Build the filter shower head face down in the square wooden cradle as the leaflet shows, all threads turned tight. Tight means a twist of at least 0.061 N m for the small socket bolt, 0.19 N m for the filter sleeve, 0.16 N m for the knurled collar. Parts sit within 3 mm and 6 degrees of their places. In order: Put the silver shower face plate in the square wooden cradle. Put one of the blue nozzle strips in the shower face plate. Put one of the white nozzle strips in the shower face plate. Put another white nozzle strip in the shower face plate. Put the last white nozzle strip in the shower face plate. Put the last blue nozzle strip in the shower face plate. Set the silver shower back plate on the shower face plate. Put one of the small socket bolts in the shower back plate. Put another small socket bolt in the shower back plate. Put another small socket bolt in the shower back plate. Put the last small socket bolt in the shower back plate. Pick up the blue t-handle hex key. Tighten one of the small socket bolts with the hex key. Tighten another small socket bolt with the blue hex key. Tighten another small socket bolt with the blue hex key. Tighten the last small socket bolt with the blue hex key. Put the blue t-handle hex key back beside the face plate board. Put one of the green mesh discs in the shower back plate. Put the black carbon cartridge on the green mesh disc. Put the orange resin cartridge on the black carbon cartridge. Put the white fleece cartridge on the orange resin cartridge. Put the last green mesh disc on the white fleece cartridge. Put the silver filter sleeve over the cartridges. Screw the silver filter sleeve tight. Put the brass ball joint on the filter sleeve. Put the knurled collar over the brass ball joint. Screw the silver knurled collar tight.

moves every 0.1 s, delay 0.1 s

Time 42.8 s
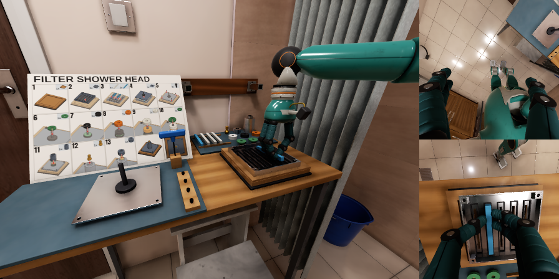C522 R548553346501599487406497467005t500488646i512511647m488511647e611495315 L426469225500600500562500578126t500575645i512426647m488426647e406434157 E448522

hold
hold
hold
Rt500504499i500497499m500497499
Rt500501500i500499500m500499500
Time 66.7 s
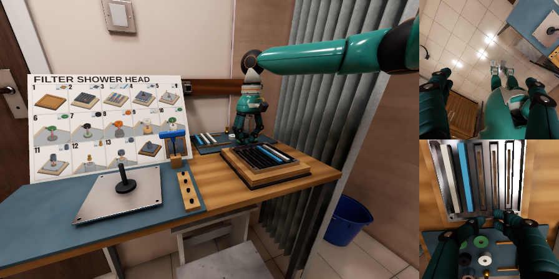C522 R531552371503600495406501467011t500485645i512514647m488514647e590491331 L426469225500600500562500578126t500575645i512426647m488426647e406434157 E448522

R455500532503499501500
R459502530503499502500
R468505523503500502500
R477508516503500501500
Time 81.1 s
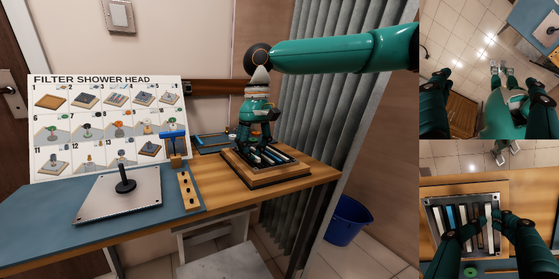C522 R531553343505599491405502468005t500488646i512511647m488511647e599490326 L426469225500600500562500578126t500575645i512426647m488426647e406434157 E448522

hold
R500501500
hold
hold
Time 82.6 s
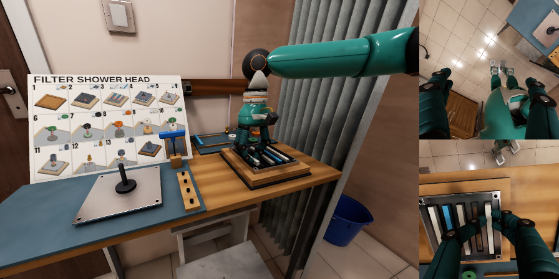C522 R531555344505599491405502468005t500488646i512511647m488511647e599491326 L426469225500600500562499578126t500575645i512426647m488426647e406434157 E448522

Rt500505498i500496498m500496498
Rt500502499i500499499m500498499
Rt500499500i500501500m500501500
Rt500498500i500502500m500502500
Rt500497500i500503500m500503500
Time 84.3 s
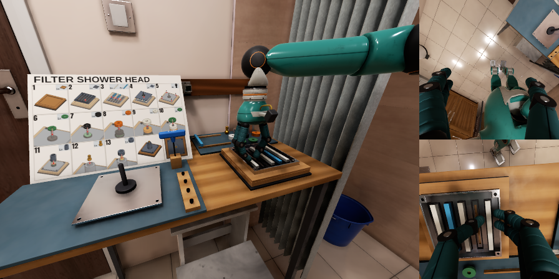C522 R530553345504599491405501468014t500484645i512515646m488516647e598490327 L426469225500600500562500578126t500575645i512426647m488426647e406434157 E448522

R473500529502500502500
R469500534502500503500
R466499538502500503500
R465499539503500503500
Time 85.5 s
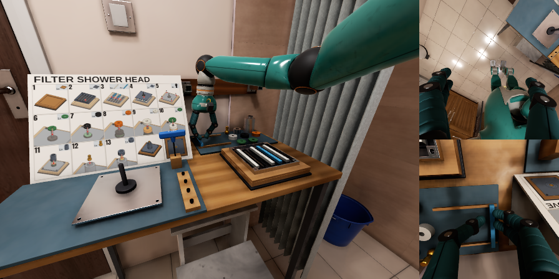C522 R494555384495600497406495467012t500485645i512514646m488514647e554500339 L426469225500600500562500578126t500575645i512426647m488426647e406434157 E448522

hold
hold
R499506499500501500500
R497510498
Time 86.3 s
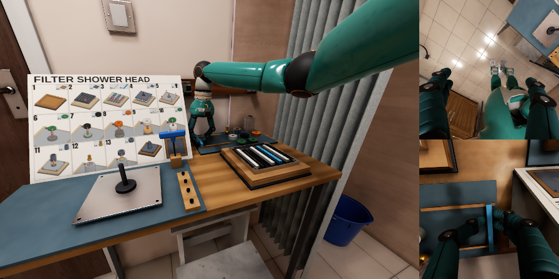C522 R492559385495600498406495467012t500485645i512514646m488514647e553502338 L426469225500600500562499578126t500575645i512426647m488426647e406434157 E448522

R500502500
hold
Rt500504500i500496500m500495499
R500500499t500505500m500494499
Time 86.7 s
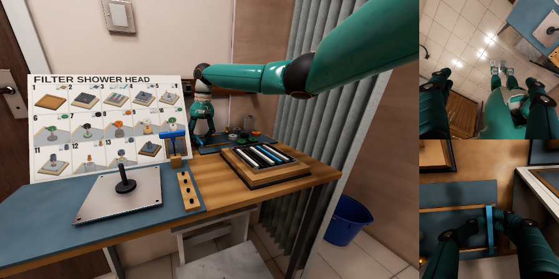C522 R492560385495600498406495467012t500485645i512514646m488514647e553503338 L426469225500600500562499578126t500575645i512426647m488426647e406434157 E448522

Rt500505500i500495500m500494500
Rt500501500i500499500m500499500
Rt500504498i500497499m500497499
Rt500507496i500495497m500495497
Rt500507497i500495498
Rt500507497i500494498m500494498
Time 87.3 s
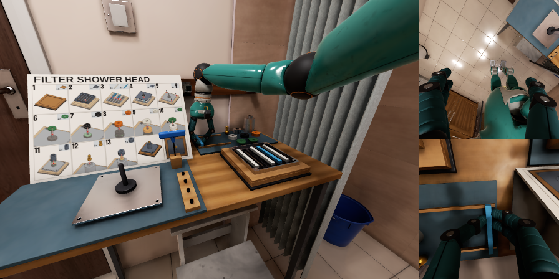C522 R492560384495600498406495467006t500488645i512511646m488511647e553503338 L426469225500600500562500578126t500575645i512426647m488426647e406434157 E448522

hold
hold
R500496500i500495498
R500493500
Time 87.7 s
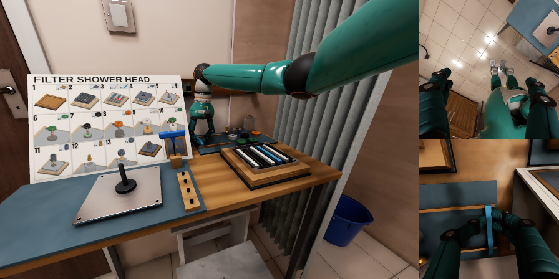C522 R492560384495600498406495467005t500488645i512511647m488511647e553503338 L426469225500600500562499578126t500575645i512426647m488426647e406434157 E448522

R501491499
R504492497
R511493492
R518494485499500499500
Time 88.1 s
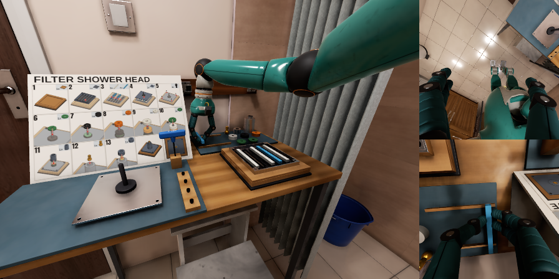C522 R494556383495600498406495467005t500488645i512511647m488511647e554502339 L426469225500600500562499578126t500575645i512426647m488426647e406434157 E448522

R527493477497500499500
R533492472497500499500
R537491469497500499500
R539491467497500499500
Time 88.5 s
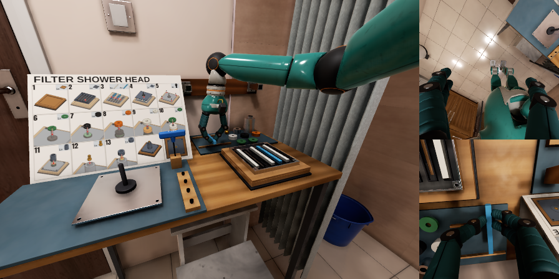C522 R505553373496600496406495467005t500488645i512511647m488511647e568500337 L426469225500600500562499578126t500575645i512426647m488426647e406434157 E448522

R539490466497500498500
R539490466497500498500
R540492466497500499500
R540494466497500499500
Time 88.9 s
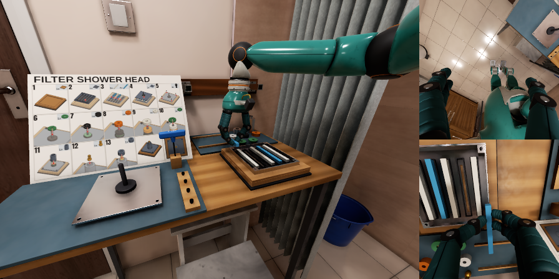C522 R522549359498600493406496467005t500488645i512511647m488511647e588492332 L426469225500600500562499578126t500575645i512426647m488426647e406434157 E448522

R535498470497500499500e533488480
R529503476497500499500
R519508484497500499500
R509510492
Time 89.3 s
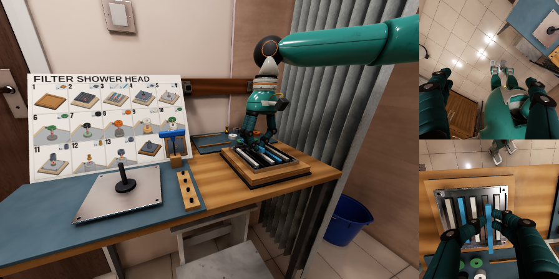C522 R536548347499599489406496467005t500488645i512511647m488511647e603486324 L426469225500600500562499578126t500575645i512426647m488426647e405434157 E448522

R503510497
R501508499
hold
hold
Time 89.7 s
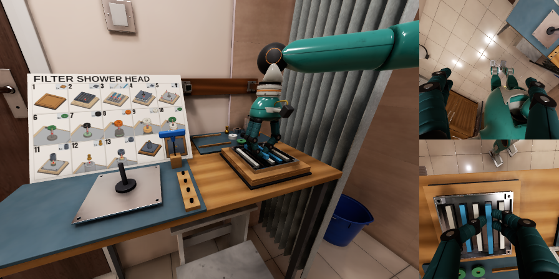C522 R537552345500599488406496467005t500488645i512511647m488511647e605488322 L426469225500600500562499578126t500575645i512426647m488426647e406433157 E448522

hold
R499503500
R499505500
R499503501
hold
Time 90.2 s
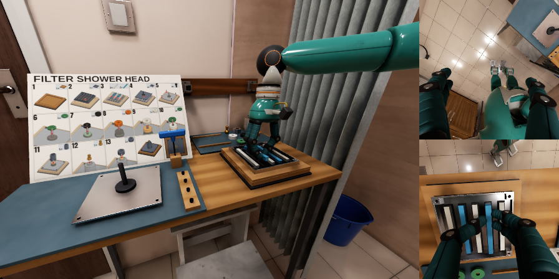C522 R537553345500599488406496467005t500488645i512511647m488511647e605489322 L426469225500600500562500578126t500575645i512426647m488426647e406434157 E448522

R500500500
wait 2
R500500499
R500500499500499500500
R500501499
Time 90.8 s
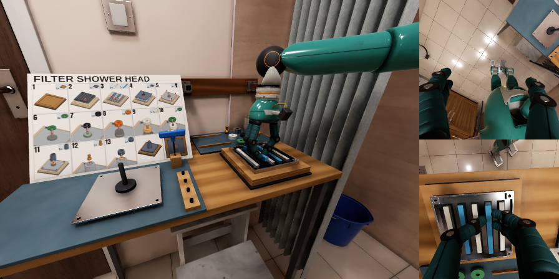C522 R537553345500599488406496467005t500488645i512511647m488511647e605489322 L426469225500600500562500578126t500575645i512426647m488426647e406433157 E448522

R500502500
R499503500
R499503500
R500502501
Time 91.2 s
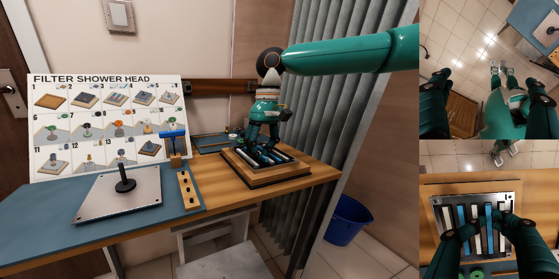C522 R537554345500599488406496466005t500488645i512511647m488511647e605489322 L426469225500600500562500578126t500575645i512426647m488426647e406434157 E448522

R500501502
hold
Rt500506498m500493497
hold
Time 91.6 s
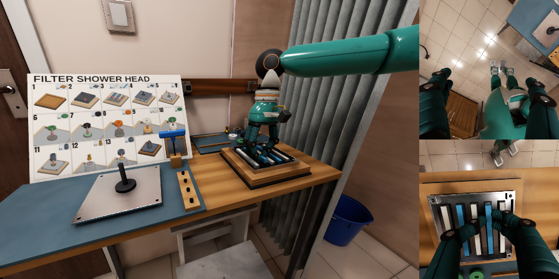C522 R537555346500599488406496466005t500488645i512511647m488511647e605489322 L426469225500600500562500578126t500575645i512426647m488426647e406433157 E448522

hold
Rt500504499i500498499m500497499
Rt500501500i500501500m500501500
Rt500499499i500502500m500502500
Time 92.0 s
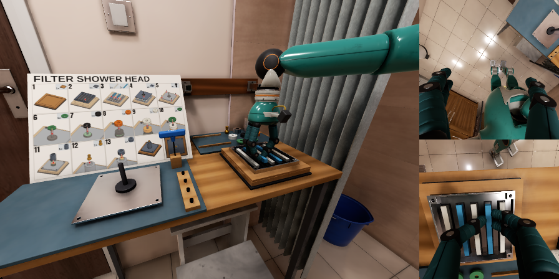C522 R537555346500599488406496466006t500487646i512511646m488510647e605489322 L426469225500600500562499578126t500575645i512426647m488426647e406433157 E448522

Rt500497499i500503500m500503500
Ri500503500m500503500
Ri500502500
Rm500502500
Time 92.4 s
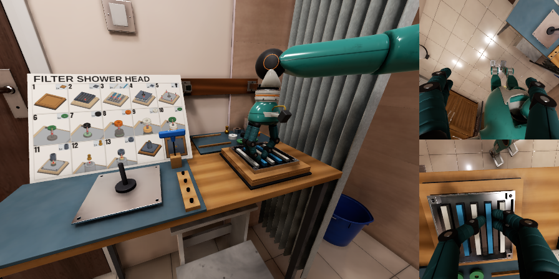C522 R537555346500599488406496466011t500485645i512514647m488514647e605489322 L426469225500600500562499578126t500575645i512426647m488426647e406433157 E448522

hold
hold
R500493500
R498487499t500495501i500505500m500504500
R489484496501500500500t500487501i500513500m500513500
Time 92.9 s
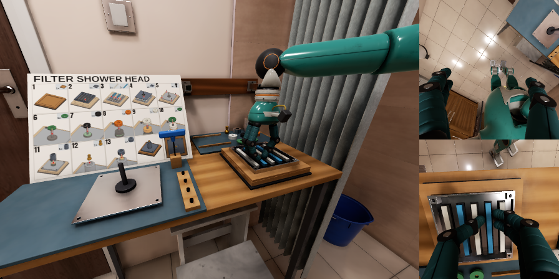C522 R537554346500599488406496466013t500484645i512515647m488515647e605489322 L426469225500600500562500578126t500575645i512426647m488426647e405434157 E448522

R478486493t500479500i500521500m500520500
R465486489501500500500t500475500i500525500m500525500
R456487486501500500500t500474500i500527500m500527500
R452488485502500500500t500473500i500528500m500528500e461512522
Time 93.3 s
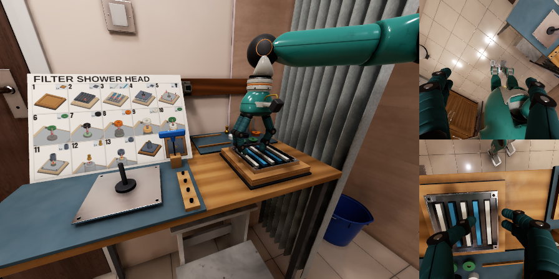C522 R528547343500599490406496466052t500464646i512534647m488534647e599486327 L426469225500600500562500578126t500575645i512426647m488426647e405434157 E448522

R450488485502500500500t500473499i500528499m500524499e456522520
R449489485t500477499i500527497m500523498
R449488485502499500500t500477493i500527491m500528491
R450489484502499500500t500477488i500523488m500526488e448505515
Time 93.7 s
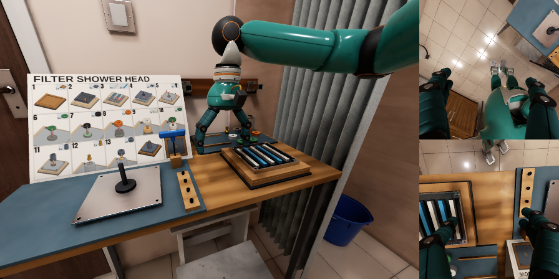C522 R507543336500600492406498467119t500431646i512569647m488566647e580494335 L426469225500600500562500578126t500575645i512426647m488426647e406433157 E448522

R450489484502500501500t500484490e449492514
R450489485502500501500e448489511
R450489485502500500500t500495497e446493506
R450490485502500500500e446493502
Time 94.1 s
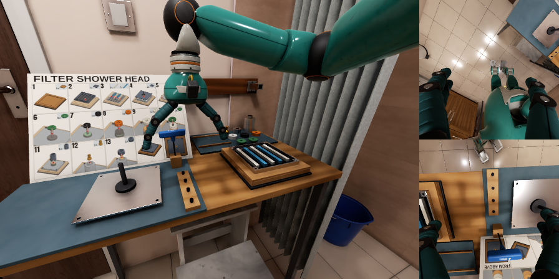C522 R485538330501600496406499466126t500409635i512591636m488591636e557493341 L426469225500600500562500578126t500575645i512426647m488426647e405434157 E448522

R450494484502500501500t500499499e448493499
R451504484502500501500e451501494
R454513486502500501500
R466526490
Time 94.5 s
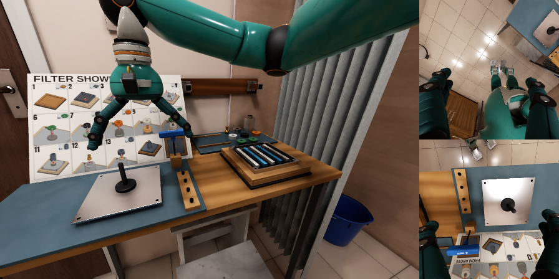C522 R464537323501600499406500466126t500407633i512592635m488592635e534491340 L426469225500600500562500578126t500575645i512426647m488426647e405434157 E448522

R478535493
R490533497
R496525499
R499513500
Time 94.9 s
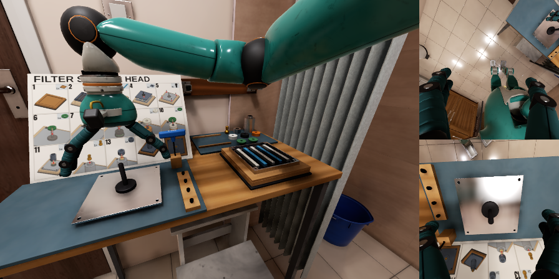C522 R453549320501600500406501466126t500407633i512592635m488592635e525498336 L426469225500600500562500578126t500575645i512426647m488426647e406434157 E448522

R500505500
hold
hold
hold
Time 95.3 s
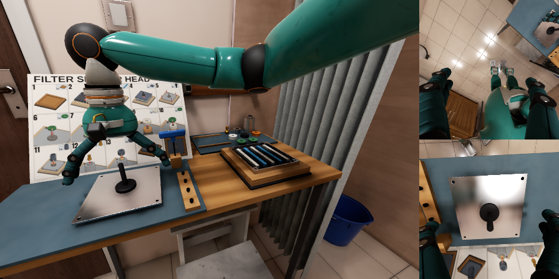C522 R453553320500600500406500466126t500407633i512592635m488592635e525500335 L426469225500600500562499578126t500575645i512426647m488426647e406434157 E448522

Re500509497
Re499520492
R500500500e498525489
Re497524488
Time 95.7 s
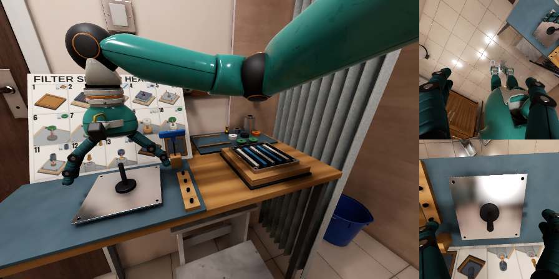C522 R453553320500600500406500466126t500407633i512592635m488592635e525504334 L426469225500600500562499578126t500575645i512426647m488426647e406434157 E448522

Re497523488
hold
hold
hold
